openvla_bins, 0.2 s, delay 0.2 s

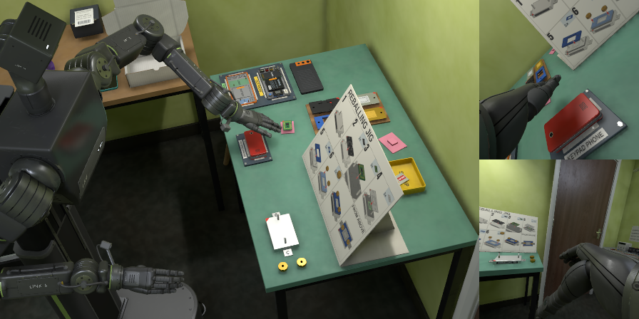R -185 291 1528, 66 13 74, 75 -3 -66, 81, tips 13 -10 103, 18 89 104, 3 90 105, -11 90 102, -24 88 86. L 47 -69 1916, 10 68 73, -98 21 -5, 26, tips 52 -84 64, 22 -119 84, 4 -126 88, -14 -113 89, -34 -97 78. Base. Camera 1404, -10 -68 -73

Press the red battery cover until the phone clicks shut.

128 128 128 128 128 128 255 128 128 128 128 128 128 128 128 128 128 128 128 128 128 128 128 128 128 128 128 128 0 117 147 133 126 170 135 129 183 112 132 182 122 137 169 134 128 128 128
